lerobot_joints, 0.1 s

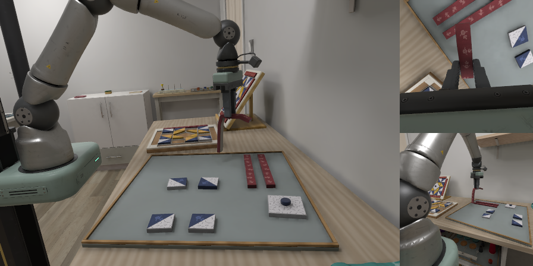R joints 7 32 10 83 -6 64 37, 617 -7 179, 1 0 -100, -55 -84 0, 23. Torso joints 471. Base. Camera 502 -781 337, 2 96 -27, 100 -4 -7
{"j1.pos": 7.5, "j2.pos": 32.4, "j3.pos": 10.0, "j4.pos": 83.4, "j5.pos": -5.9, "j6.pos": 64.3, "j7.pos": 36.8, "grip.pos": 21, "t1.pos": 471.1, "forward.pos": 0.0, "left.pos": 0.0, "turn_left.pos": 0.0}

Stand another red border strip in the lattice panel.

{"j1.pos": 7.8, "j2.pos": 29.6, "j3.pos": 12.1, "j4.pos": 88.4, "j5.pos": -6.9, "j6.pos": 62.6, "j7.pos": 29.9, "grip.pos": 18, "t1.pos": 471.1, "forward.pos": -0.1, "left.pos": 0.2, "turn_left.pos": 0.0}
